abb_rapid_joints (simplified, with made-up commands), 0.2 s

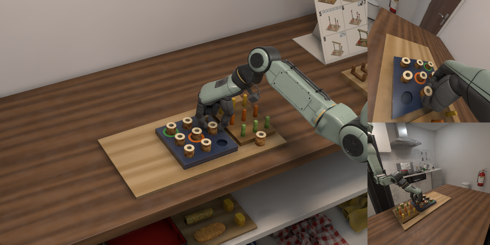R joints -10 9 94 23 -74 -39, 581 184 56, 0 0 -100, 66 75 0, 12, tips 19 34 148, 21 78 150, 8 53 80, -13 50 72. Torso joints 744. Camera -551 975 1174, 66 -41 -63, -50 -87 3
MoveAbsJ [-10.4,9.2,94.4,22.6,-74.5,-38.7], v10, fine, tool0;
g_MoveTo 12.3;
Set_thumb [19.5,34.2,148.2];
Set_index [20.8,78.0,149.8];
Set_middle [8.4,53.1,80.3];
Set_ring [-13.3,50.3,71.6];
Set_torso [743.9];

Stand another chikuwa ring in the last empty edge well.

MoveAbsJ [-10.4,9.1,94.4,22.6,-74.4,-38.7], v10, fine, tool0;
g_MoveTo 0.0;
Set_thumb [20.0,36.7,147.7];
Set_index [20.9,75.5,149.3];
Set_middle [8.4,53.2,80.3];
Set_ring [-13.2,49.5,72.2];
